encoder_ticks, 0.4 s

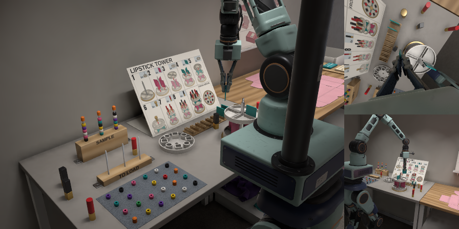R joints 4 31 -34 110 25 43 -1, 431 -244 936, 4 -3 -100, -77 -63 -1, 3. Torso joints 370. Base. Camera -368 711 1408, 69 -58 -43, -65 -76 -3
2092,2402,1661,3304,2329,2537,2036,3,370,0,0,2048

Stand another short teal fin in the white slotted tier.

1989,2327,1562,3386,2298,2538,2253,0,370,0,0,2048
